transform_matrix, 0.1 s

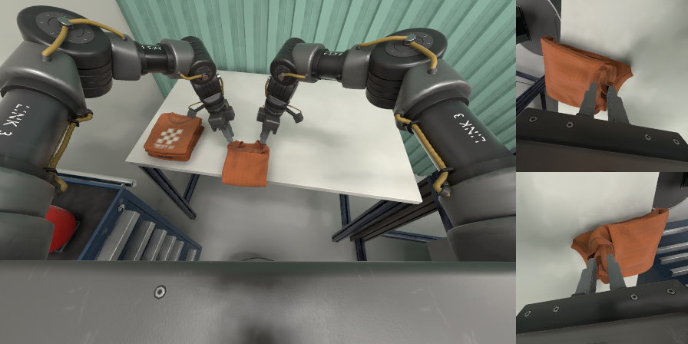R 598 -17 96, -7 25 -96, -99 5 9, 18. L 605 106 95, -10 -23 -97, 99 -5 -9, 18. Base. Head 0 58. Camera 119 1 619, 53 0 -85, 0 -100 0
right matrix: -0.074 -0.995 -0.073 0.598 -0.966 0.053 0.253 -0.017 -0.248 0.089 -0.965 0.096; gripper: 0.018
left matrix: 0.030 0.994 -0.102 0.605 0.971 -0.053 -0.233 0.106 -0.237 -0.092 -0.967 0.095; gripper: 0.018
base: 0.000 0.000 0.000
head: 0.003 1.011

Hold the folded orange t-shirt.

right matrix: -0.071 -0.995 -0.068 0.598 -0.966 0.052 0.253 -0.016 -0.248 0.084 -0.965 0.097
left matrix: 0.031 0.994 -0.100 0.605 0.971 -0.054 -0.231 0.104 -0.235 -0.090 -0.968 0.097
